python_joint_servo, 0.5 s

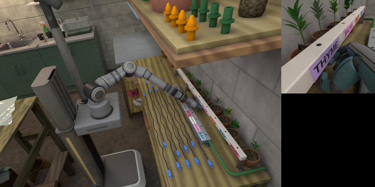R joints -35 78 -52 77 124 -5 9, 701 -68 26, 77 11 -63, 14 -99 0, 11, tips 14 23 90, 14 56 91, 5 37 62. Torso joints 575. Base. Camera 271 -851 814, 5 80 -60, 98 -16 -13
arm.servo_j([-0.610, 1.357, -0.904, 1.351, 2.156, -0.088, 0.163])
arm.gripper.move(0.011)
arm.move_thumb(0.014, 0.023, 0.090)
arm.move_index(0.014, 0.056, 0.091)
arm.move_middle(0.005, 0.037, 0.062)
torso.move(0.575)
base.move(0.000, 0.000, 0.000)

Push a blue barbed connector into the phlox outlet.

arm.servo_j([-0.599, 1.353, -0.891, 1.339, 2.151, -0.098, 0.155])
arm.move_thumb(0.015, 0.022, 0.090)
arm.move_index(0.015, 0.056, 0.091)
